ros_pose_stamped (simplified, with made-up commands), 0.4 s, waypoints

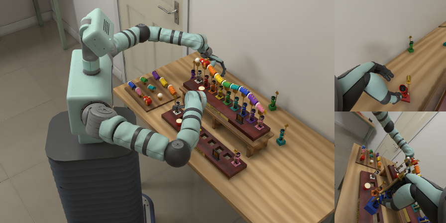R 410 -18 199, -4 12 -99, 22 97 11, 14, tips 13 26 104, 20 53 105, 6 53 105. L 604 332 119, -1 -50 -87, -96 -25 15, 39, tips 13 -14 104, 20 -66 105, 6 -66 105. Base. Camera 196 -1314 1381, 7 74 -67, 99 -10 -2
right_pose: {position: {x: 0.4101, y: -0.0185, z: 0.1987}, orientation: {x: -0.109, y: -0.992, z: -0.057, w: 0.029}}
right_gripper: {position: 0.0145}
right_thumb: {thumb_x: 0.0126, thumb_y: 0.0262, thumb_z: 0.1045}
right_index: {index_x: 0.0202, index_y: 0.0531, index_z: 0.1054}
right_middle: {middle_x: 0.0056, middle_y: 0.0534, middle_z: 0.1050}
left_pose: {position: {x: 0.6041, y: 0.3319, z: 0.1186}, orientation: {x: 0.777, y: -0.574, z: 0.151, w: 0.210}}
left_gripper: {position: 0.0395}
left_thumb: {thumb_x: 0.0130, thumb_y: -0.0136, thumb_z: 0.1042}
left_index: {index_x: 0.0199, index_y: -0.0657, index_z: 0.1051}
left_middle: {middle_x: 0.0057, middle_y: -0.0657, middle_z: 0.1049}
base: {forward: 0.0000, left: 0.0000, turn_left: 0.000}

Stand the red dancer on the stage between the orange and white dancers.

right_pose: {position: {x: 0.4101, y: -0.0184, z: 0.1989}, orientation: {x: -0.109, y: -0.992, z: -0.057, w: 0.029}}
right_gripper: {position: 0.0006}
right_thumb: {thumb_x: 0.0135, thumb_y: 0.0327, thumb_z: 0.1030}
right_index: {index_x: 0.0195, index_y: 0.0499, index_z: 0.1051}
right_middle: {middle_x: 0.0055, middle_y: 0.0502, middle_z: 0.1039}
left_pose: {position: {x: 0.6058, y: 0.3146, z: 0.0862}, orientation: {x: 0.777, y: -0.574, z: 0.151, w: 0.210}}
left_gripper: {position: 0.0153}
left_thumb: {thumb_x: 0.0130, thumb_y: -0.0265, thumb_z: 0.1042}
left_index: {index_x: 0.0199, index_y: -0.0528, index_z: 0.1052}
left_middle: {middle_x: 0.0057, middle_y: -0.0528, middle_z: 0.1049}
base: {forward: 0.0000, left: 0.0003, turn_left: 0.000}
